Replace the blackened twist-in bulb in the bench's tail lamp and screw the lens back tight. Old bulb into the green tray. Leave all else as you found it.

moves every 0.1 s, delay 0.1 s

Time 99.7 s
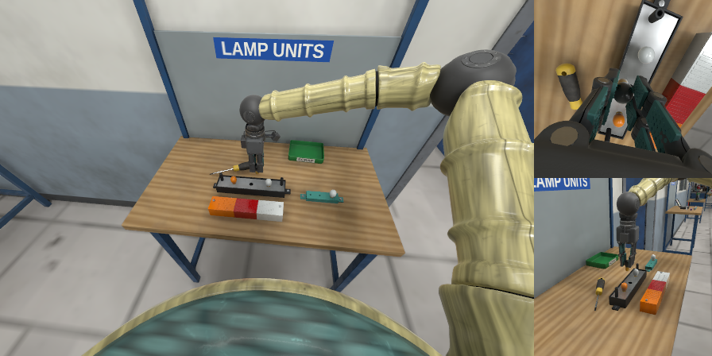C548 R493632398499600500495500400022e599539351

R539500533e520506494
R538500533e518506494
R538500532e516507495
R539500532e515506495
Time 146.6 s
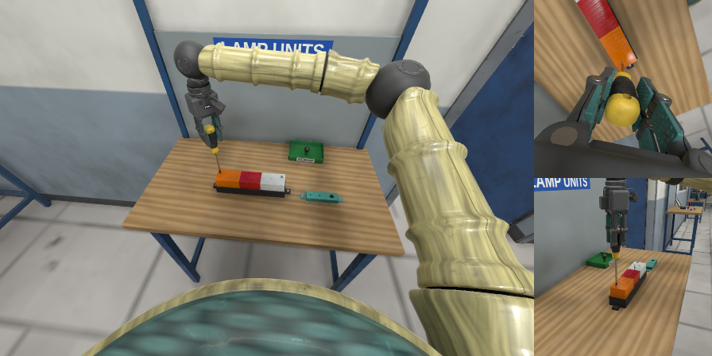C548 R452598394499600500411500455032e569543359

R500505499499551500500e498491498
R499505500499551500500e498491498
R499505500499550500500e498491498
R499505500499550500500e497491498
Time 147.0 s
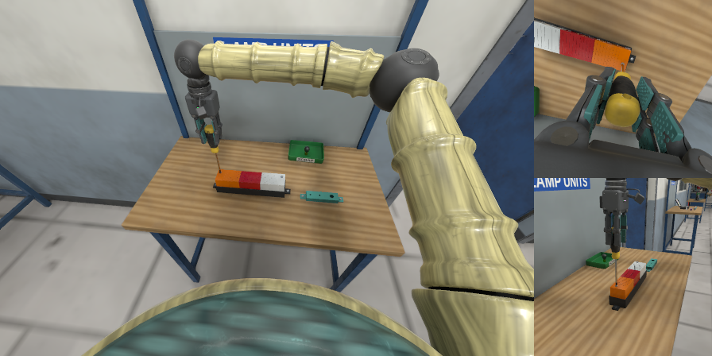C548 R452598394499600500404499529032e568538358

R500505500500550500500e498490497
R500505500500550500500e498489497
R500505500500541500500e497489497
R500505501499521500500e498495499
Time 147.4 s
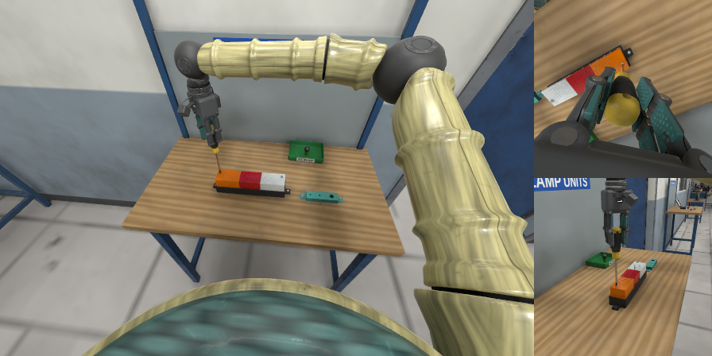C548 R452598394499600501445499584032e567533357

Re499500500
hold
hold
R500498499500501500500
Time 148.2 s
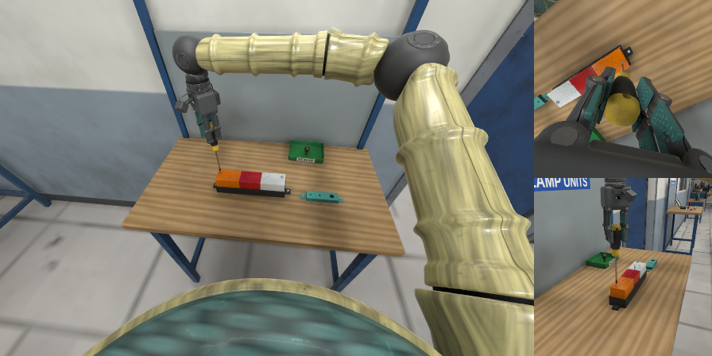C548 R452595394500600500426499567032e568534357

R500501500500449500500e501512504
R500500499500449499500e501511503
R500500498500449499500e500514504
R500500499500449500500
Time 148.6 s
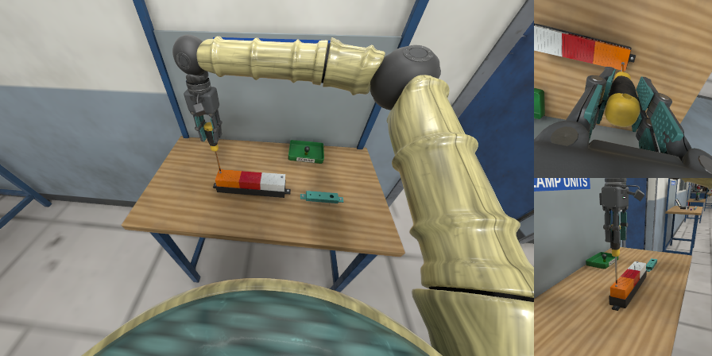C548 R452596393500600500400500506032e568538358

R500500500499449499500e499512503
R500500500500449499500
R500500500500449500500e499511503
R501499500500449500500e500512503
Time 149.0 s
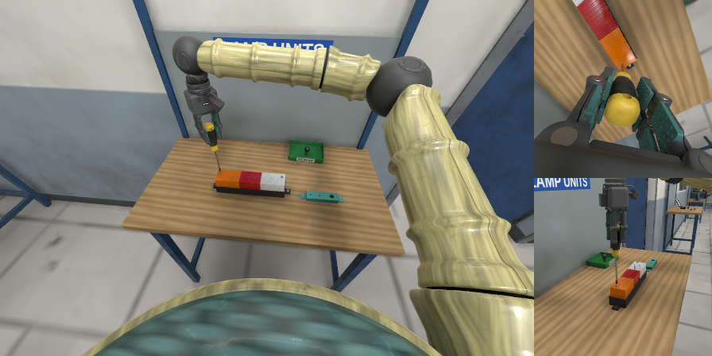C548 R452596393500600500432500427032e568544359

R501500500500449500500e501510502
R500500500500449499500e501508501
R499500499500449499500e498509502
R499500500500449500500
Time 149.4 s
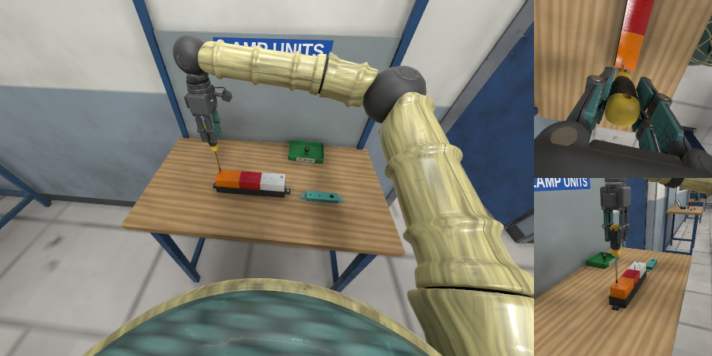C548 R452596393500600500503500400032e568549360

R501500500500449500500e501506501
R501500500500449499500e501509501
R500500500500449499500e498510502
R499499500500449500500
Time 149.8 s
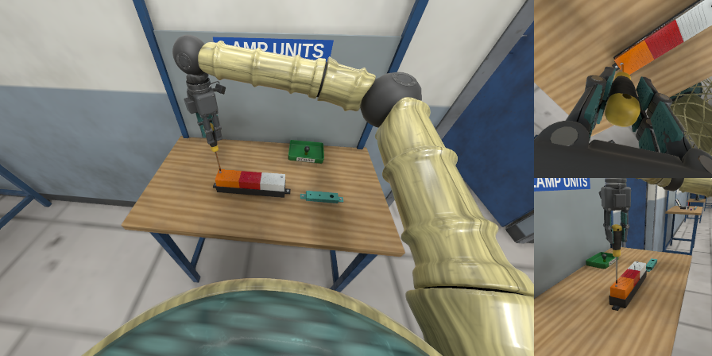C548 R452596394500600500573500431032e568552361

R499500500500449500500e500506501
R500500500500449499500e499507501
R500500501499449499500e498507501
R499499501499449500500e499506501
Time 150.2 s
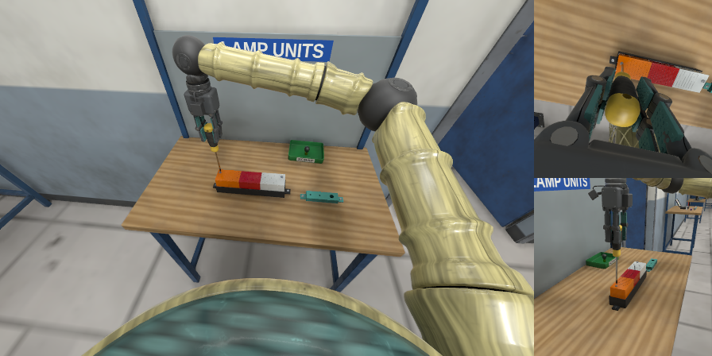C548 R452596394501600500600499503032e567554361

R499500500500449500500e500507501
R500500499500450500500e499505501
R500504500500480500500
R500510500500521500500e502503500
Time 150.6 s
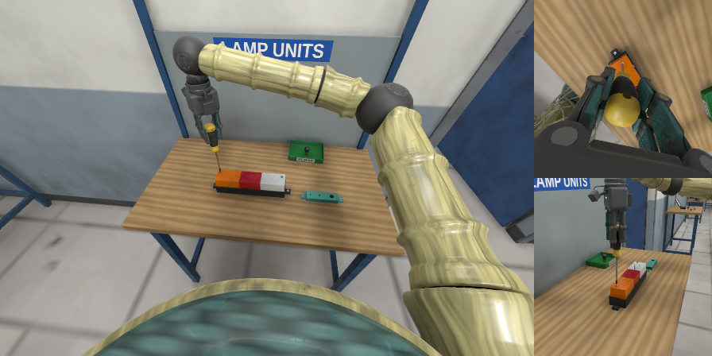C548 R452596394500600500582500558032e568556362

R500509499500543500500e501502500
R501505500500549500500e500499500
R500504500500550500500e500498500
R500504500500550500500e499497500
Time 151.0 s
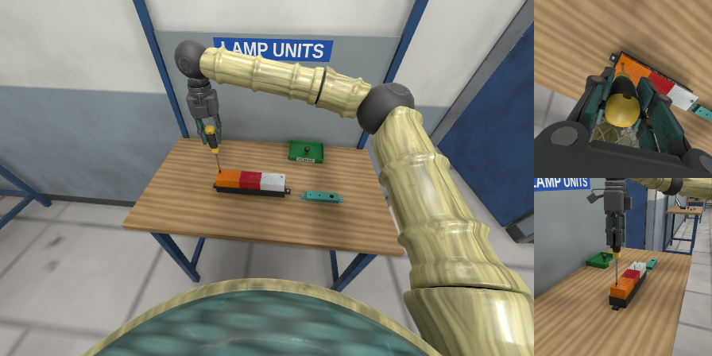C548 R452598394500600500600500491032e568556362

R500504500500550499500e500495499
R500504500500550500500e501495499
R500504499500550500500e502495499
R500504499500550499500e500495499
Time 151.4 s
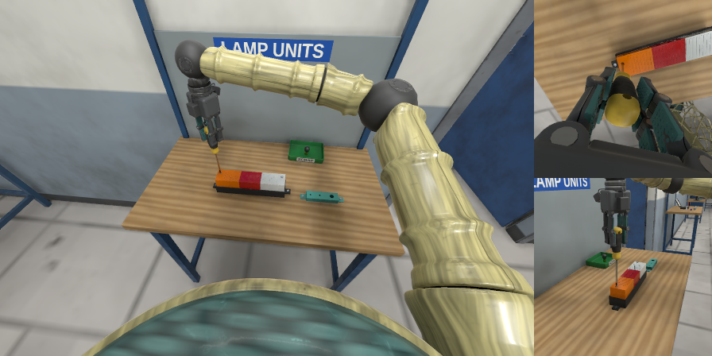C548 R452598394499600500567500425032e568554361

R500504500500550499500e500495499
R500504500500550499500e499494499
R500504500500550499500e499494499
R500504500500550499500e499493499
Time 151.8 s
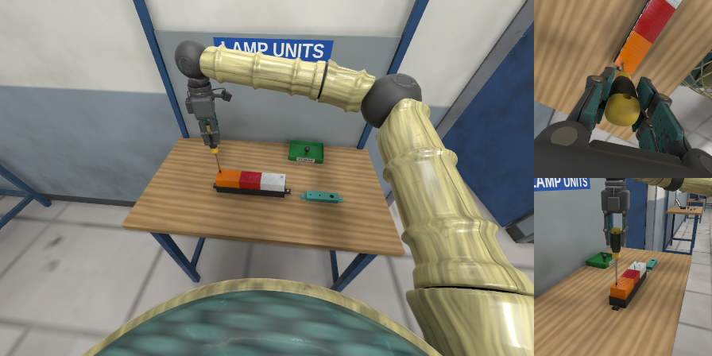C548 R452598394499600500507500400032e569551361

R500504500500550500500e499493499
R500503500500550500500e499493499
R500503500500550499500e498494499
R499503500499550499500
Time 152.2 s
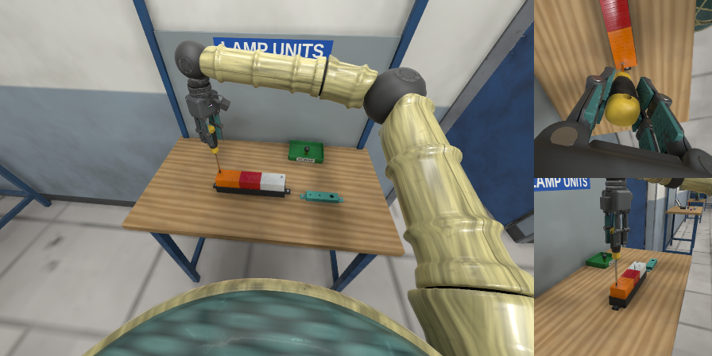C548 R452598394499600500429499429032e569548360

R500503500500550500500e499490498
R500503499500550500500e500491498
R500503500500550500500e497492499
R499503500499550500500
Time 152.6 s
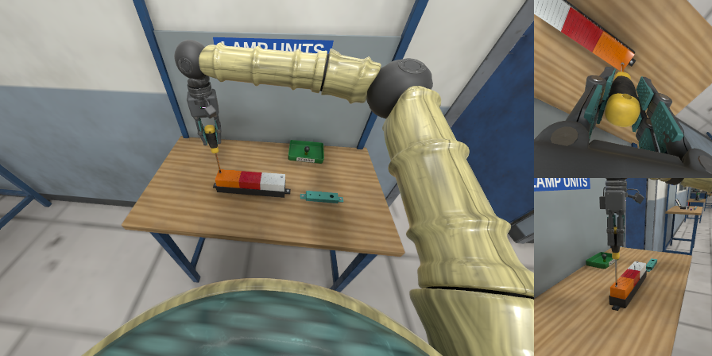C548 R452598394499600500400499497032e569543359

R499503500499550500500e497490498
R499503500500550500500e498492498
R500503500500550500500e498491498
R500503501500549500500
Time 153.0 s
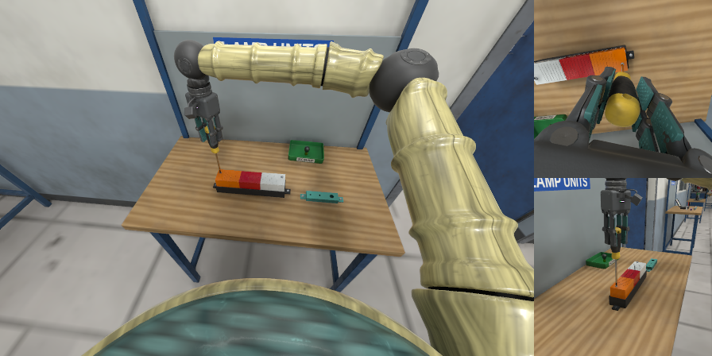C548 R452598394499600500426499567032e568538358

R500503501500535500500e498492498
R500503500500515499500
R500503500
hold
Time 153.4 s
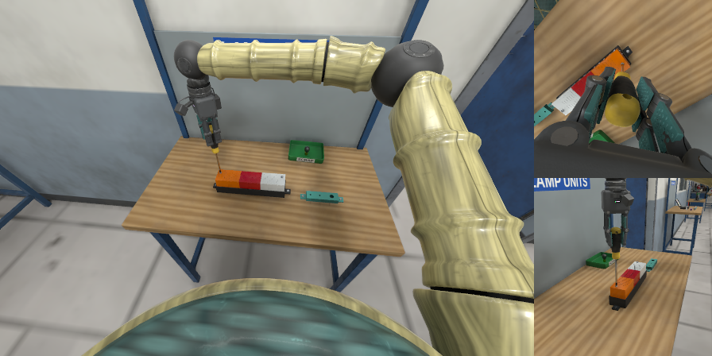C548 R452598394500600500450499586032e568536357

R500503500500500500500
R500499500
R500495500500501500500
R500493500500486500500e499502501
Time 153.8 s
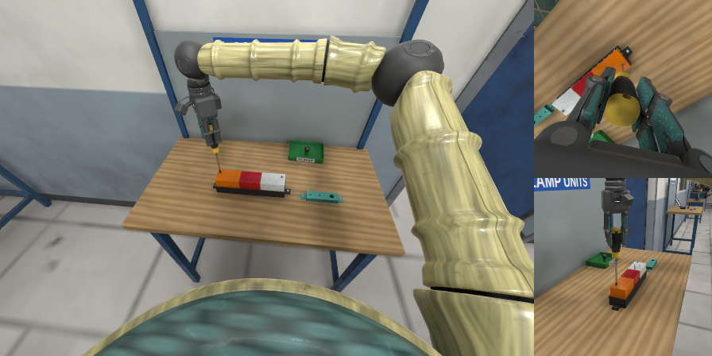C548 R452598394499600500450499587032e568535357

R500495499500464499500e500507502
R500499499500452499500e500511503
R499501499499450500500e500514504
R499501499499450500500e502513503
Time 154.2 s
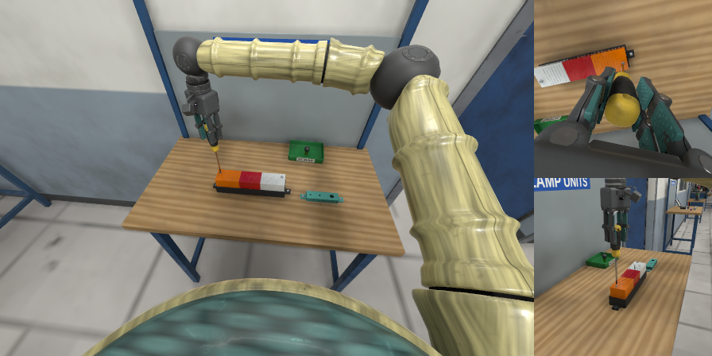C548 R452596394499600500408500539032e568540358

R500499499500449500500e500511503
R500500499500449499500e501510502
R500500500500449499500e500509502
R500500500500449500500e501510502
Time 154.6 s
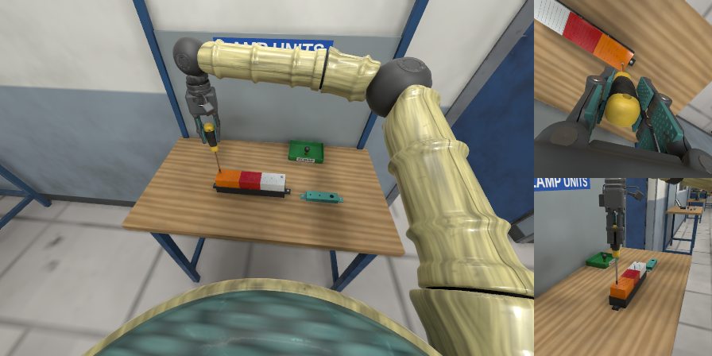C548 R452596393500600500407500464032e568544360

R500500500500449500500e501510502
R501499500500449500500e500509502
R501500499500449499500e499509502
R500500499500449499500
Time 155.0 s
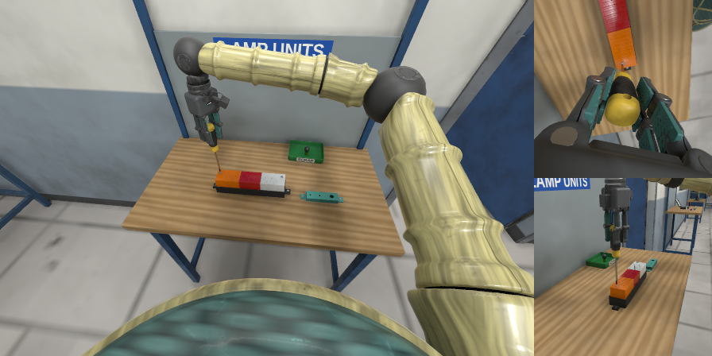C548 R452596393500600500459500409032e568549360

R500500500500449500500e500506501
R500499501500449500500e499510502
R500500501500449500500e498509502
R500500500500449500500e500506501
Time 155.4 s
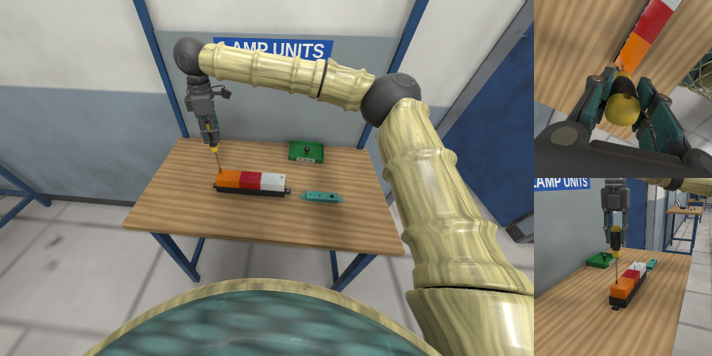C548 R452596394500600500526500403032e568551361

R500500499500449499500e500507501
R500499500500449499500e499507501
R499500501500449500500e499505501
R499500500500449500500e499505501
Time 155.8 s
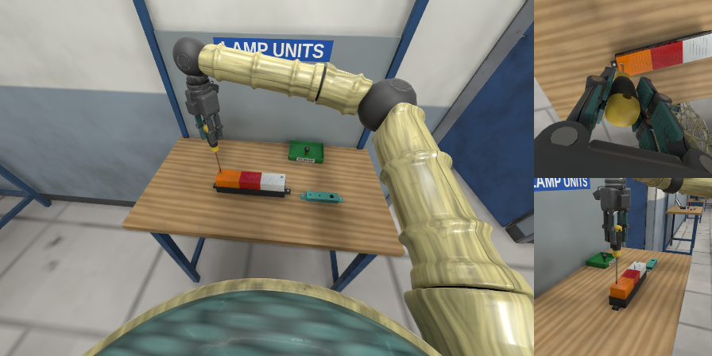C548 R452596394500600500591500459032e568555361

R500500500500449500500e499505501
R500500500500449499500e498506501
R500500500500449499500e498505501
R499500500499449500500e498504501
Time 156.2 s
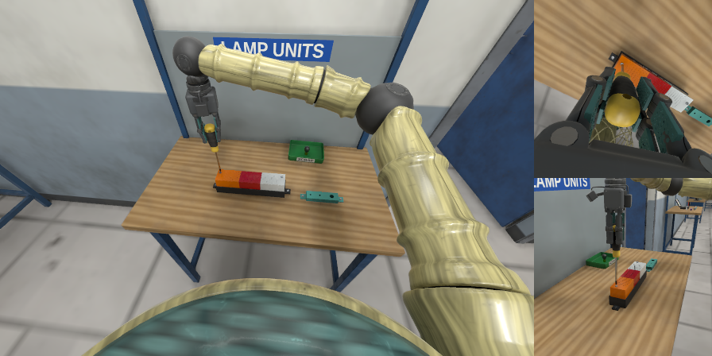C548 R452597394500600501594499535032e567557362

R499502500499468500500e500491499
R500507500500509500500e503482497
R501508500501539500500e505486497
R501505499501548500500e501493499
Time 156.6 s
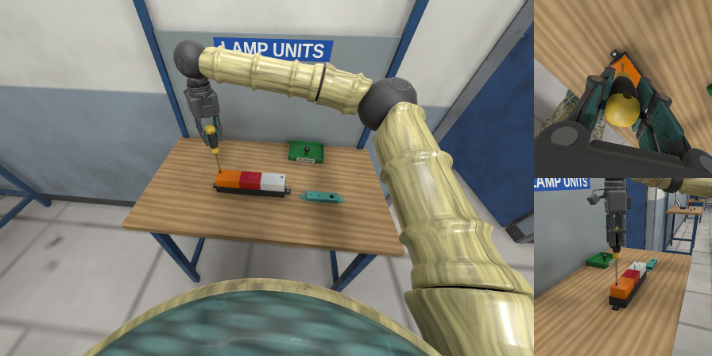C548 R452598394500600500594500534032e568552361

R501505500500549500500e501495499
R500505501500550500500e500494499
R500505500500550500500e499493499
R500505499500550499500e499494499
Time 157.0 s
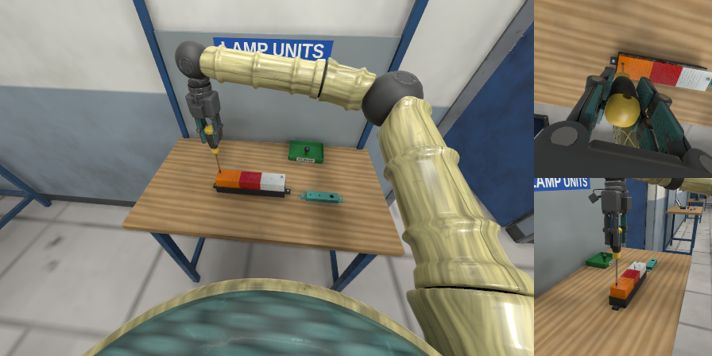C548 R452598394500600500592500461032e568549361

R500504500500550499500e499495499
R500504500500550500500e499493499
R500504499500551500500e501492498
R500504499500550499500e499492498
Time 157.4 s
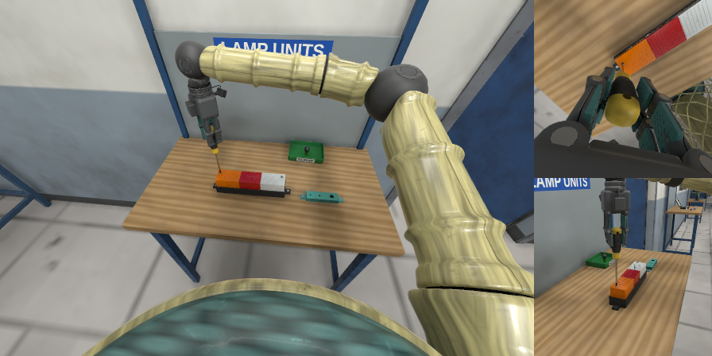C548 R452598394499600500540500408032e569545360

R500504500500550499500e499492498
R500504500500550499500e498491498
R500504500500550499500e498490498
R500504500500550499500e497490498
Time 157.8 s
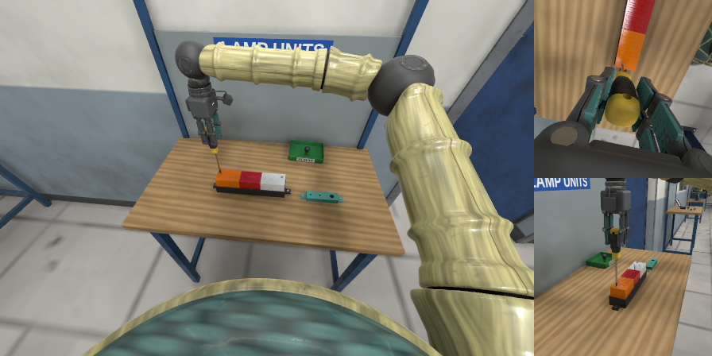C548 R452598394499600500466500406032e568541359

R499504500500550499500e497489497
R499504500500550499500e497489497
R500504500500550500500e498489497
R500504500500551500500e498488497
